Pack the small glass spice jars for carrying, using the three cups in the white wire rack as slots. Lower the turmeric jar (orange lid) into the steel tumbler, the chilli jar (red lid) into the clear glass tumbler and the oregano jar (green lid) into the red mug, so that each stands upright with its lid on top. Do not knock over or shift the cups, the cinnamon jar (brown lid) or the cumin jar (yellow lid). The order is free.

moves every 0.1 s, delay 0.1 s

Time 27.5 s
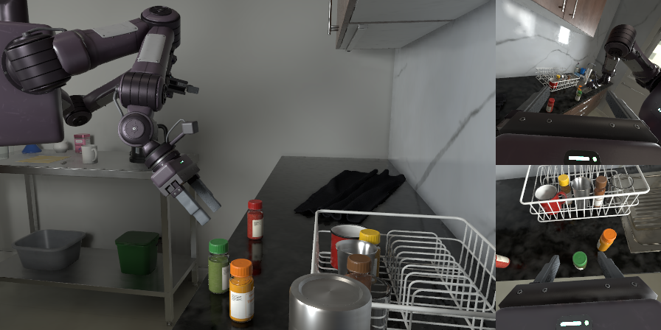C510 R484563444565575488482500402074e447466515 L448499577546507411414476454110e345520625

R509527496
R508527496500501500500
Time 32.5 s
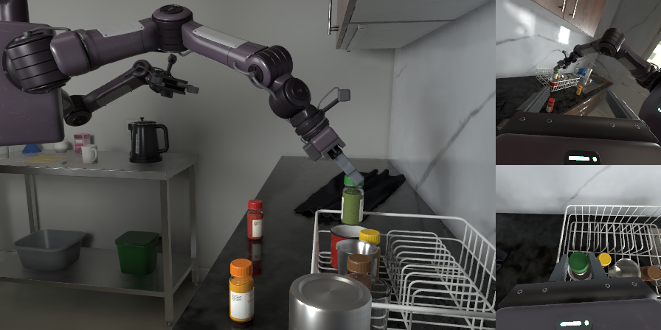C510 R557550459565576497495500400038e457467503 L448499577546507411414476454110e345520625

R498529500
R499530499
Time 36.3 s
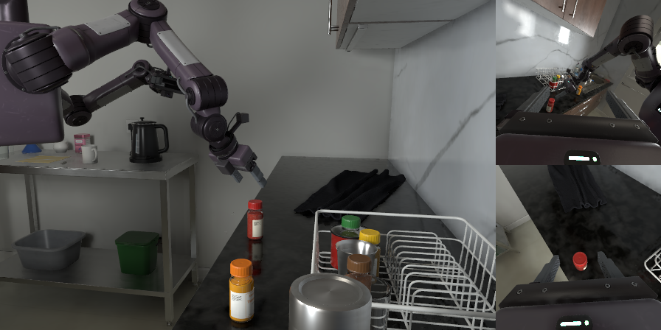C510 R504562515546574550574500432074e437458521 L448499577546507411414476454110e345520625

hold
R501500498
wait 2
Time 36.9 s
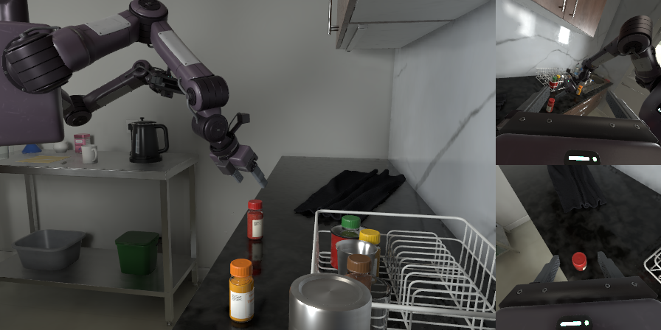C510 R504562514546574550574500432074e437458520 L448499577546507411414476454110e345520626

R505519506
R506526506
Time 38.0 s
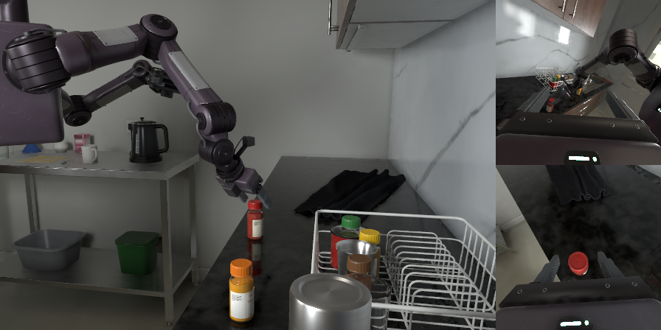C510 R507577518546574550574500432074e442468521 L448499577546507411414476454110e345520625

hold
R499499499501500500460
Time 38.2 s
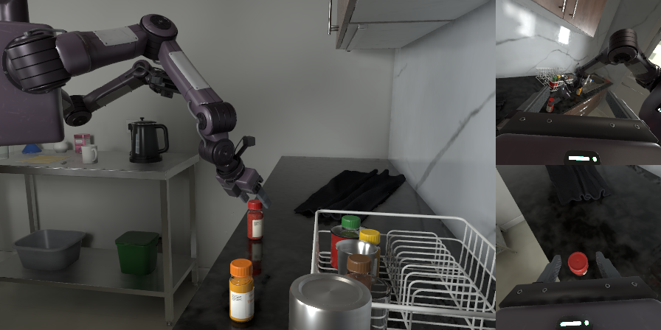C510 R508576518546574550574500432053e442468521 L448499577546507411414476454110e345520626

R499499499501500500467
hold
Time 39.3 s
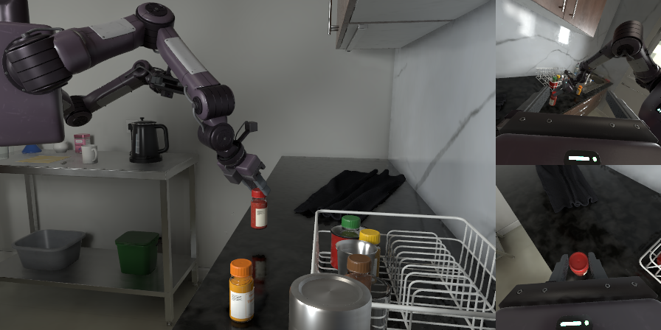C510 R511563507552573545565500424038e441459517 L448499577546507411414476454110e345521626

R516476452500515500500
R516477450500516500500e507487485
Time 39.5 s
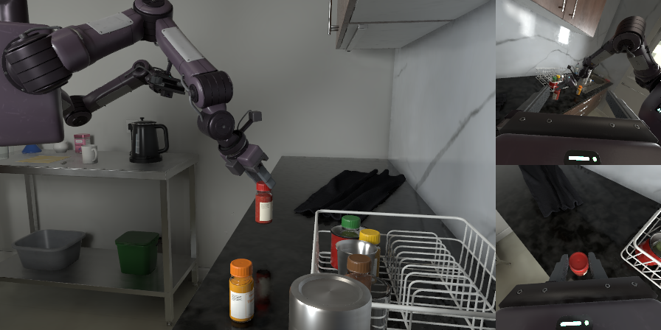C510 R514557496556573539557500418038e443456514 L448499577546507411414476454110e345521626

R516479449500516500500e508488484
R516480449500515500500e508491485
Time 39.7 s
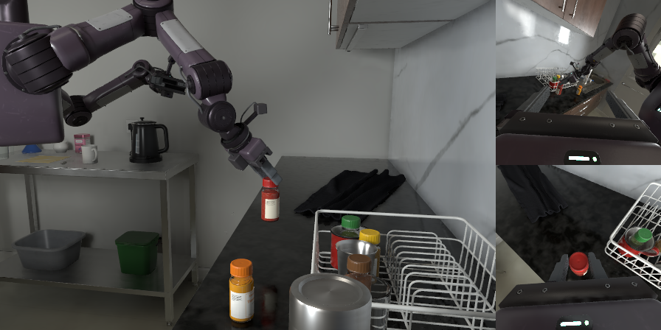C510 R518552485560573532546500411038e444453510 L449499577546507411414476454110e345520626

R516481449500515500500e509494484
R516482449500516499500e509495484
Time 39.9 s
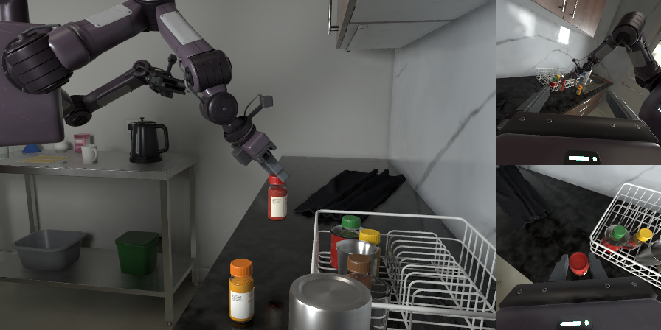C510 R521548474563574525536500407038e446451506 L448499577546507411414476454110e345521626

R516483448500516499500e509496484
R515484448500515500500e510497483
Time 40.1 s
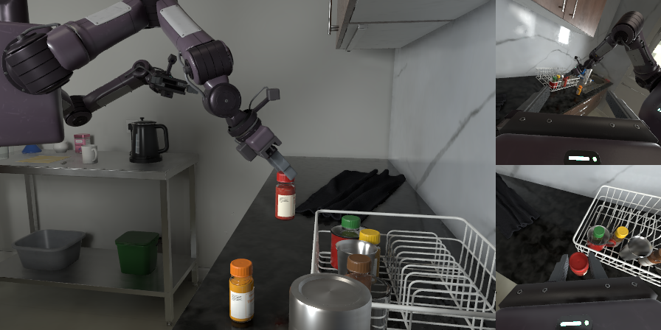C510 R524545465565573519527500404038e447450504 L449499577546507411414476454110e345521626

R515485448500515500500e511499483
R515487448499515500500e511500482
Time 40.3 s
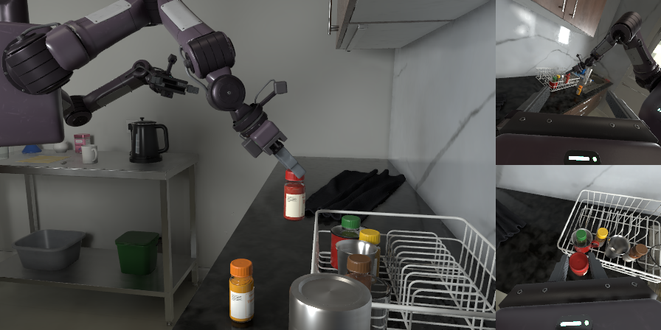C510 R528541451567573509513501401038e451449497 L449499577546507411414476454110e345520626

R515489447499516500500
R515490447500516499500
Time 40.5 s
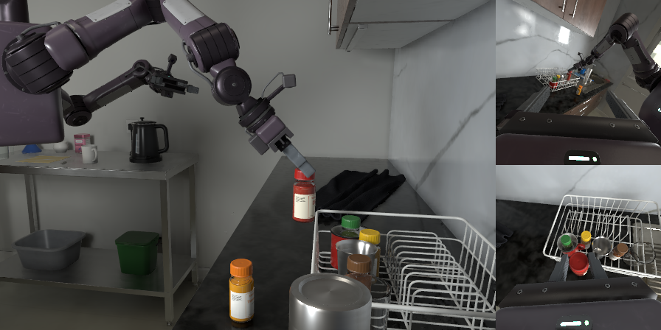C510 R531539439568574501501500400038e453449493 L449499577546507411414476454110e345521626

R515492447500515499500
R515494446500515500500
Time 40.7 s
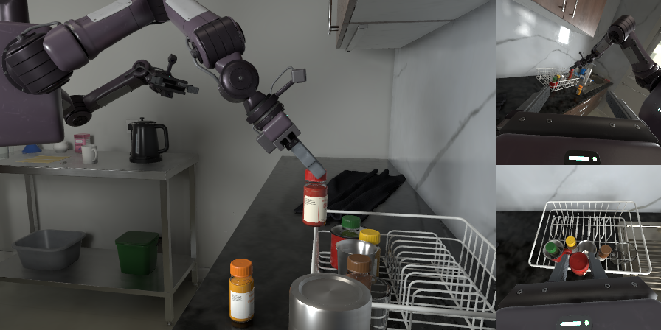C510 R535537428567573493489501401038e456450488 L449499577546507411414476454110e345521626

R514497446500516500500
R514501447499516500500e513510473
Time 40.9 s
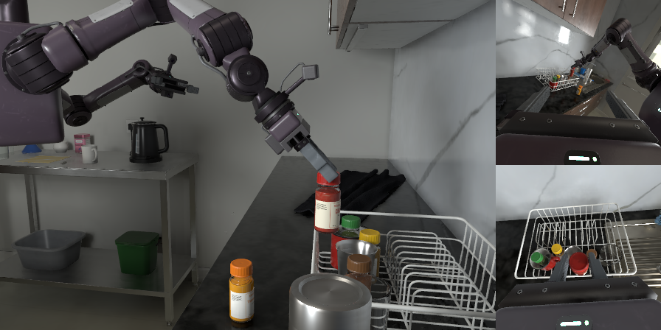C510 R538536415566574485477501403038e459452482 L449499577546507411414476454110e345520626

R513506450499515499500
R511510456500513499500
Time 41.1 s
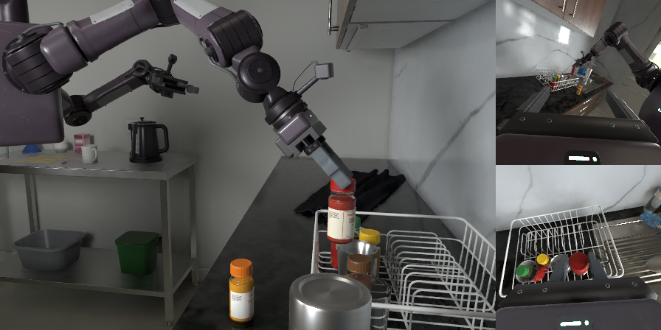C510 R541537404564574477466500406038e461455475 L449499577546507411414476454110e345520626

R507511468500509500500
R504508481
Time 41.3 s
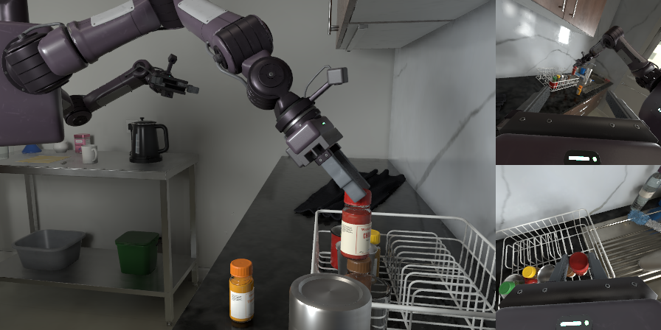C510 R544540394561574471457500410038e463458470 L449499576546507411414476454110e345520626

R501503493499501499500
hold
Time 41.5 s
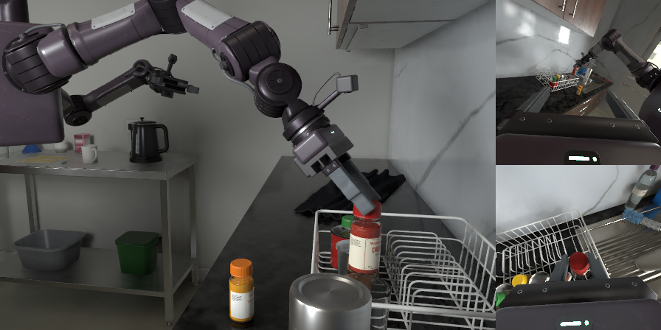C510 R545542390561574470456500410038e464459468 L449499576546507411414476454110e345520626

R498498501500500500500
hold
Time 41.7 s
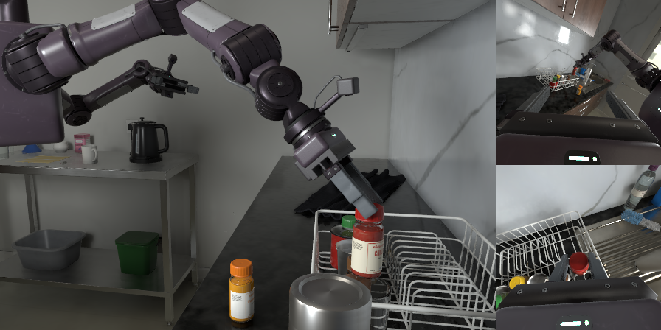C510 R545542391561573470455500410038e464460468 L449499577546507411414476454110e345520626

hold
hold
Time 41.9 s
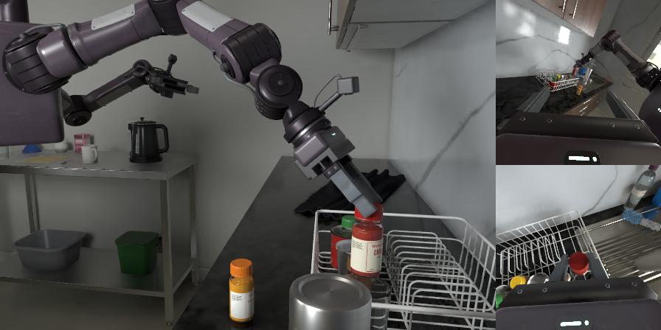C510 R545542391561573470456500410038e464460468 L449499577546507411414476454110e345520626

hold
R497498502
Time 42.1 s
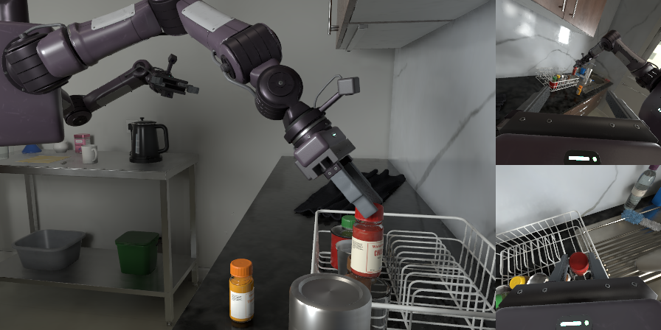C510 R545542390561574470456500410038e464460468 L449499577546507411414476454110e345520626

R497497503
hold
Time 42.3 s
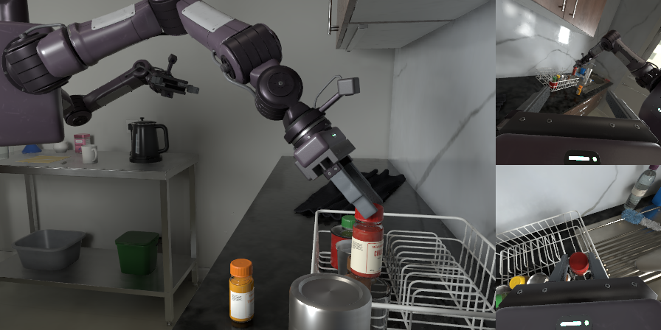C510 R544542391561574470456500410038e464459469 L449499577546507411414476454110e345520626

hold
hold
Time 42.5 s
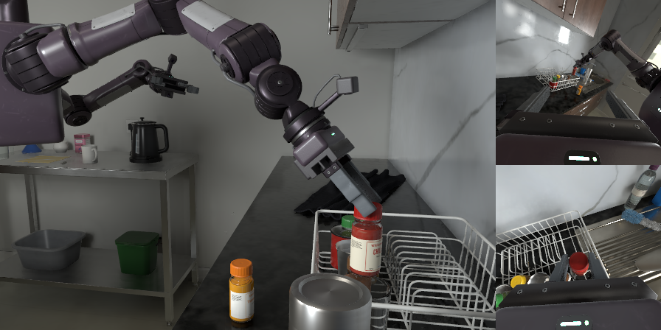C510 R544542391561573470456500410038e464459469 L449499577546507411414476454110e345520626

R498509499
R499520499
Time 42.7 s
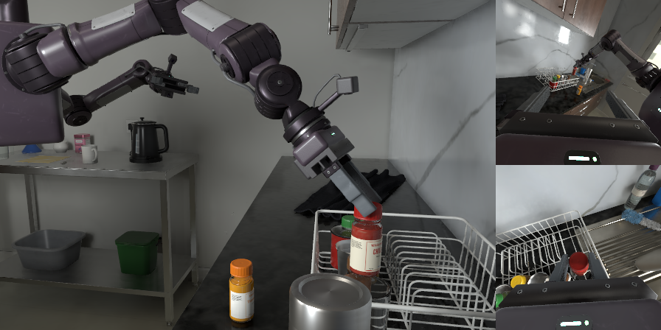C510 R545543391561573470456500410038e464460468 L449499577546507411414476454110e345520626

R499527499
R499529500
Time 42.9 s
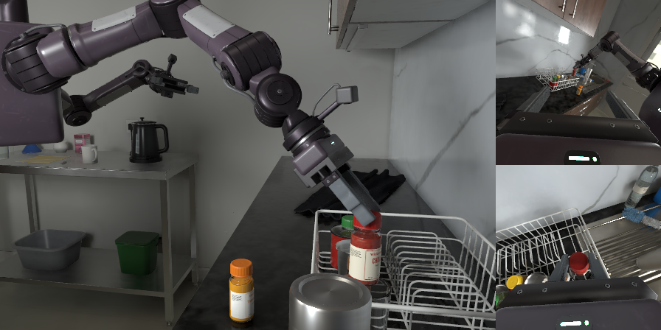C510 R545548391561573470456500410038e466464467 L449499577546507411414476454110e345520626

R498530500
R498528501
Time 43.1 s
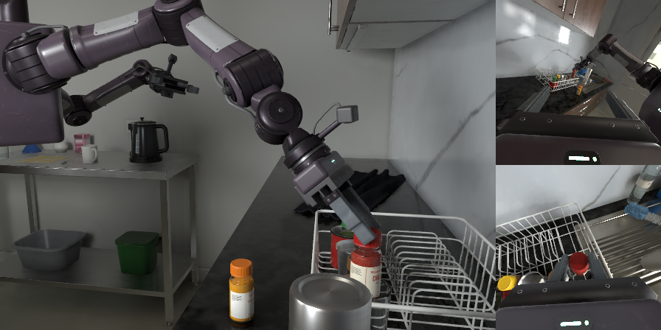C510 R545556391561574470456500410038e467468466 L449499577546507411414476454110e345520626

R498522501
R498516501
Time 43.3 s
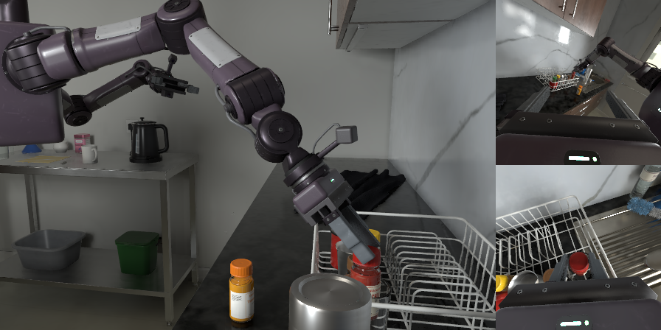C510 R545562391561574470456500410038e468471466 L449499577546507411414476454110e345520626

R498512500
R498509501
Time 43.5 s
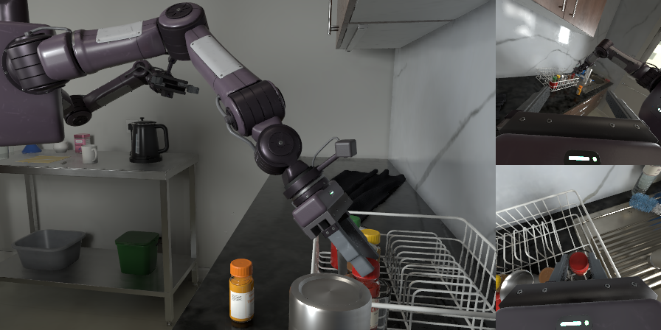C510 R545565391561574470456500410038e468473465 L449499577546507411414476454110e345520626

R498504500
R498501501500500500514
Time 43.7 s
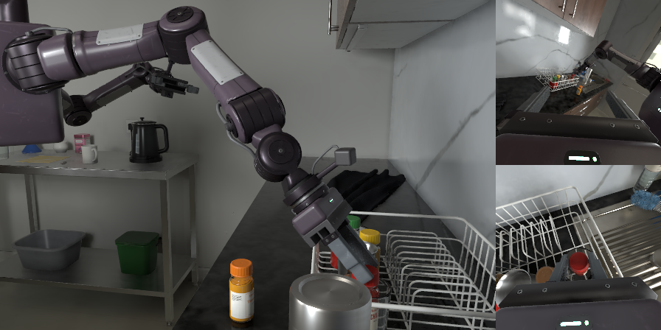C510 R545567391561573470456500410038e468474465 L449499577546507411414476454110e345520626

hold
hold
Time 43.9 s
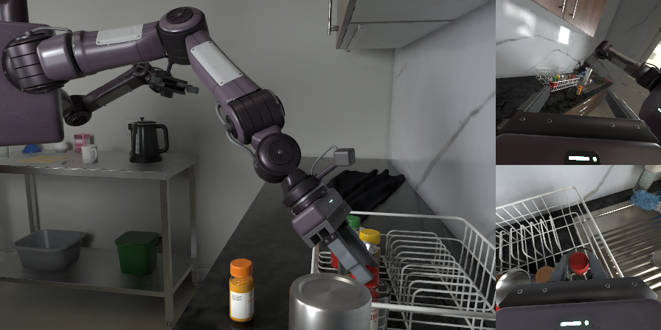C510 R545567391561573469456500410038e468474465 L448499577546507411414476454110e345520626

hold
hold
